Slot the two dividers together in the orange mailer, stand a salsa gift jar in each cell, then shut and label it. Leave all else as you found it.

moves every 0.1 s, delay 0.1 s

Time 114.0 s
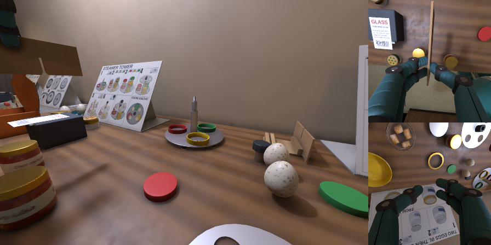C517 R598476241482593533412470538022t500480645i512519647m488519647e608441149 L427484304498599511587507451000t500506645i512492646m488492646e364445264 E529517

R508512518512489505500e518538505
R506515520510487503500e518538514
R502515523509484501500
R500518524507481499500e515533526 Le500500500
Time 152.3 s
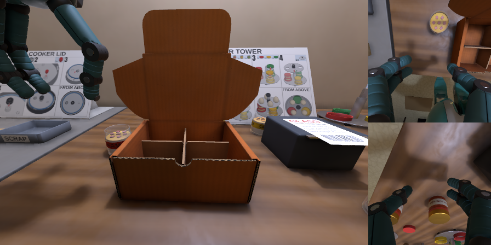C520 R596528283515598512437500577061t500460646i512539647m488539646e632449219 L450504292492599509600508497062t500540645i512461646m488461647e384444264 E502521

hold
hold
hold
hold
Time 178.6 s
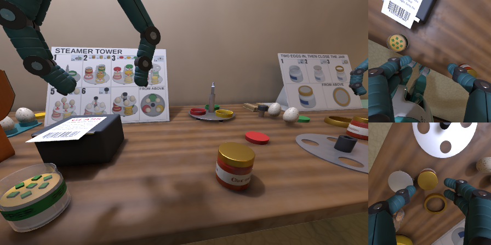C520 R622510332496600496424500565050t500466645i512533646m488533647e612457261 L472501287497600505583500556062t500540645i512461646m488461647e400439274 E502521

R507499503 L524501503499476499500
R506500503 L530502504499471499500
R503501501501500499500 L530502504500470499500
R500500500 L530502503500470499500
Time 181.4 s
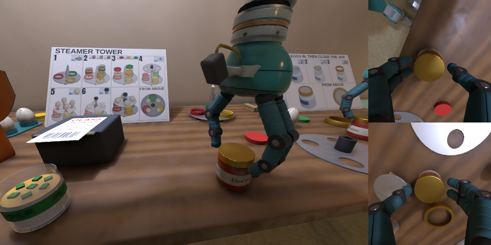C520 R624527332497600496424500565061t500460645i512538646m488539647e613466260 L516529291496600497444500583062t500540645i512461646m488461647e447448285 E502521

hold
Rt500504500i500496500m500496500 Lt500496500i500504500m500504500
Rt500511500i500489500m500489500 Lt500488500i500511500m500512500
Rt500509499i500493500m500493499 Lt500491499i500507499m500507499
Rt500502500i500498500m500498500 Lt500498500i500502500m500502500
Rt500503500i500499500m500497500 Lt500498500i500501500m500501500
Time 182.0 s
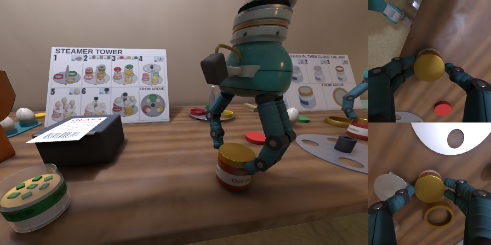C520 R624527332497600496424500565048t500467645i512531646m488533647e613466260 L516529291496600497444500583049t500534645i512468646m488467647e447448285 E502521

Rt500517496i500488497m500486497 Lt500484497i500511499m500513498
Rt500530490i500477494m500476494 Lt500471490i500522494m500523494
Rt500535485i500474492m500472491 Lt500464485i500527492m500529491
R498498499500499500500t500532487i500476493m500473492 L499497500t500467486i500525492m500527491
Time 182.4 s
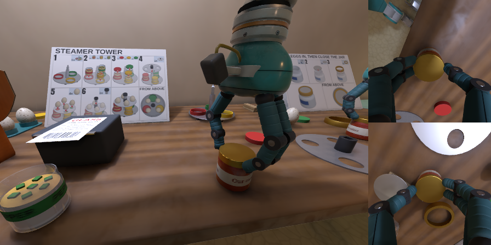C520 R624527332497600496424500565044t500469645i512529646m488532646e613466260 L516529291496600497444500583045t500531645i512470646m488468647e447448285 E502521

R493488496500495500500t500531488 L496486502500499500500t500468488m500528492
R486476491500489500500t500529490i500478494m500474493 L491471505500497500500t500470489i500524493m500527492
R474470481500479500500t500528490i500479494m500475493 L482460510500493500500t500471489i500523493
R462473473500471500500t500527490m500476493e518480473 L473457515500490500500t500471490m500526493
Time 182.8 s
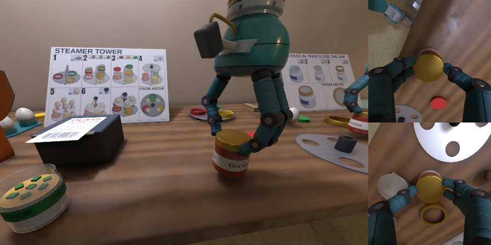C520 R618519328498600496414500551044t500469645i512529646m488532647e617461255 L512519293496600497439500580045t500531645i512470646m488468647e442442284 E502521

R457475470500467500500t500526491e515480476 L468456518500490500500t500472490i500522494e468475492
R456477470500466501500i500480495m500477494 L466458519500490500500
R456478470500466501500 L470464517500491500500m500525493
R456479469499466500500 L477472513500492500500
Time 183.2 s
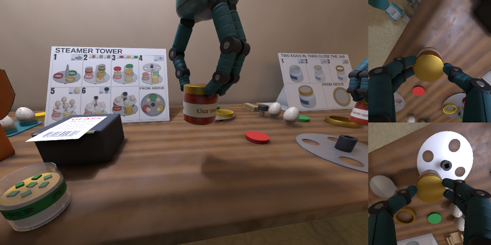C520 R599509315500600497400500504044t500469645i512530646m488532647e623453246 L498501301497600496428500570045t500531645i512470646m488467647e429432281 E502521

R455481469499466500500 L487484507
R455484470499467501500 Lt500473491
R460487472498471501500t500525492 L500500500
R468489478498476501500
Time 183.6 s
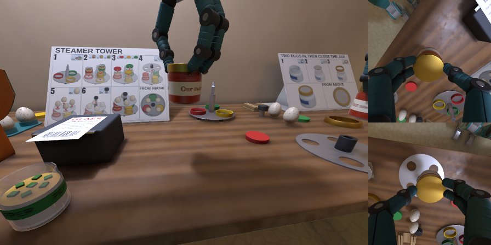C520 R581502302503600496409501458044t500469645i512530646m488532647e623450244 L495497303497600496426500567045t500531645i512470646m488467647e426431280 E502521

R481493487499486501500
hold
Ri500481495
hold
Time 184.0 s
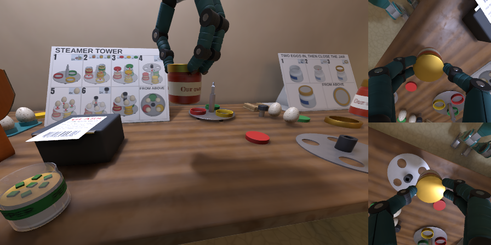C520 R576500299503600496415500447044t500469645i512529646m488532647e623450244 L495497303497600496426500567045t500531645i512470646m488468647e426431280 E502521

Rm500478494
Rt500524492 B500501500
B499504501
B498508502
B498512503
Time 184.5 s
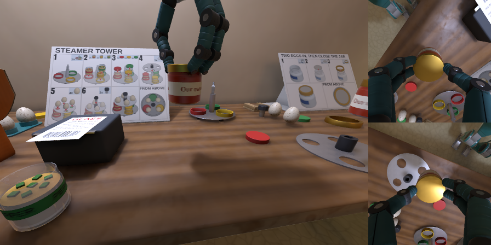C521 R576500299502600496415500447044t500469645i512529646m488532647e622450244 L495497303497600496426500567045t500531645i512470646m488468647e426431279 E502521

L498499500 B498515504
B497517504
B496520505
B495523505
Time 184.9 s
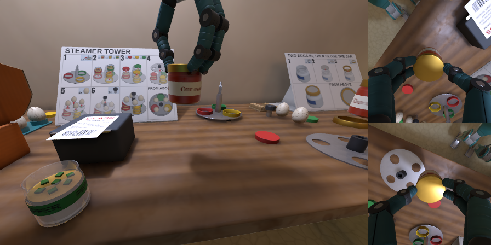C521 R576500299502600496415500447044t500469645i512529646m488532647e621450244 L495497303497600496426500567045t500531645i512470646m488468647e425431279 E502521

B495526506
B495528507
B495530508
B494532508
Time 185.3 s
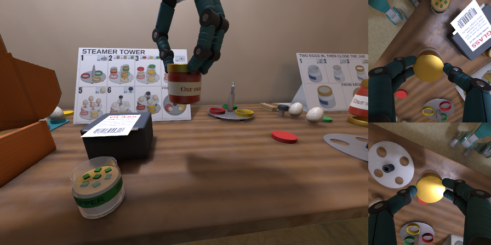C520 R576500299502600496415500447044t500469645i512529646m488532647e621450244 L495497303497600496426500567045t500531645i512470646m488468647e425431279 E502521

R499499500500499500500 B493534508
Re498496501 B493536509
B493537509
R500499500 B493538509
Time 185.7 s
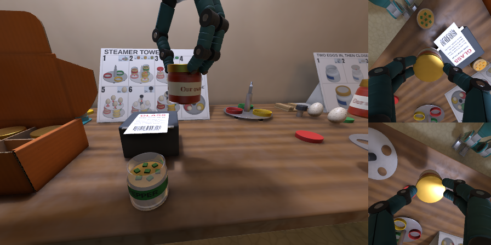C520 R576500299503600496416500446044t500469645i512529646m488532647e620449244 L495497303497600497426500567045t500531645i512470646m488468647e424431279 E502521

B493539509
B493540510
B492540510
B492539510
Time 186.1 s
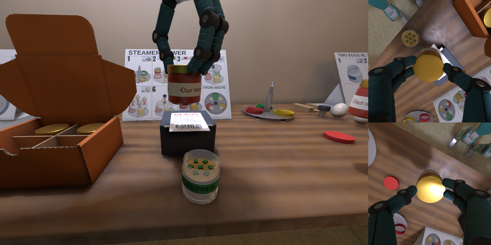C520 R576500299502600496416500446044t500469645i512529646m488532647e620449244 L495497303497600496426500567045t500531645i512470646m488468647e424431279 E502521

B492539509
B493538509
B493538509
B493537509
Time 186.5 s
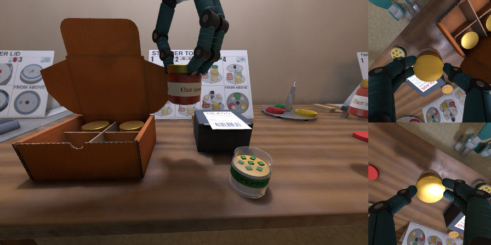C520 R576500299503600496416500446044t500469645i512529646m488532647e620449244 L495497303497600496426500567045t500531645i512470646m488468647e424431279 E502521

B493535509
B494533508
B494531508
B495530507
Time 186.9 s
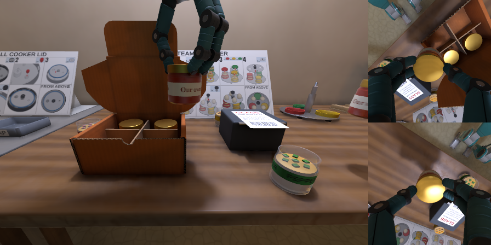C520 R576500299503600496416500446044t500469645i512529646m488532647e621449244 L495497303497600496426500567045t500531645i512470646m488468647e425431279 E502521

B495527507
B495525506
B496522505
B497519504
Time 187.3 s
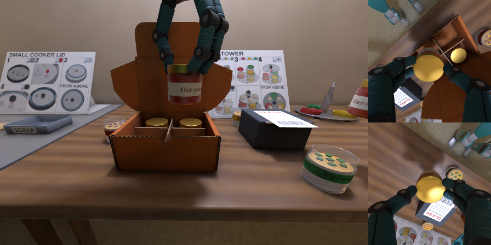C520 R576500299503600496416500446044t500469645i512529646m488532647e621449244 L495497303497600496426500567045t500531645i512470646m488468647e425431279 E502521

B497516504
B497513504
B498510503
B499507501
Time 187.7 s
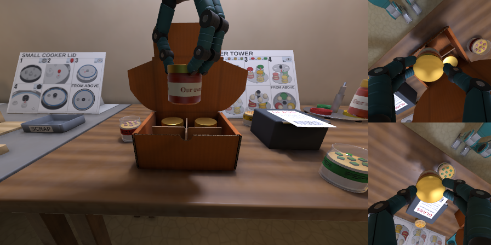C520 R576500299503600496416500446044t500469645i512529646m488532647e622449244 L495497303497600496426500567045t500531645i512470646m488468647e426431279 E502521

hold
hold
hold
hold
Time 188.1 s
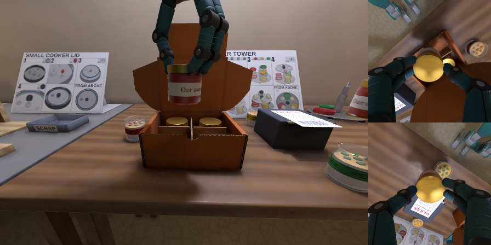C520 R576500299503600496416500446044t500469645i512529646m488532647e623449244 L495497303497600496426500567045t500531645i512470646m488468647e427431280 E502521

hold
L498501501
L493509505500497500500
L486517508500494500500
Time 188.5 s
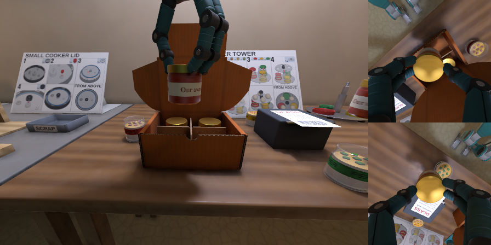C520 R576500299503600496416500446044t500469645i512529646m488532647e623449244 L494498303497600496425500567045t500531645i512470646m488468647e426432280 E502521

L483521510500493500500
L484520510500493500500
L491513505
hold
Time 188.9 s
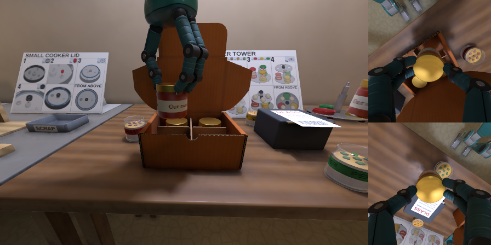C520 R576500299503600496416500446044t500469645i512529646m488532647e623449244 L488506307497600496419500559045t500531645i512470646m488468647e421436281 E502521

L500499500
hold
L500500500500499500500
L498506498
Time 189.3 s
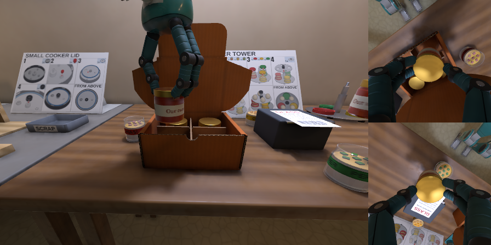C520 R576500299503600496416500446044t500469645i512529646m488532647e623449244 L488507307497600496419500558045t500531645i512470646m488468647e421436281 E502521

L497512496500499500500
L498515497
L500515499
L500515500
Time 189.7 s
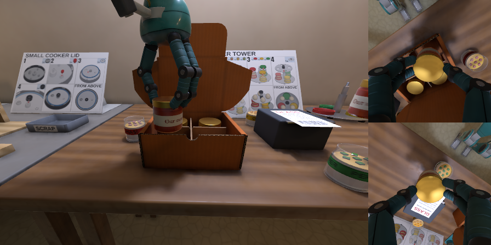C520 R576500299503600496416500446044t500469645i512529646m488532647e623449244 L487513306497600496418500558045t500531645i512470646m488468647e421438282 E502521

L500515500
L500515502
L500516503
L500517503
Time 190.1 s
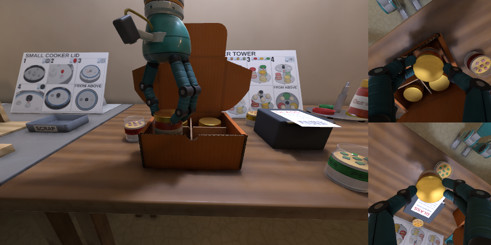C520 R576500299503600496416500446044t500469645i512529646m488532647e623449244 L487520307497600496418500558045t500531645i512470646m488468647e421442283 E502521

L500518501
L500515500
L500511500
L500506500
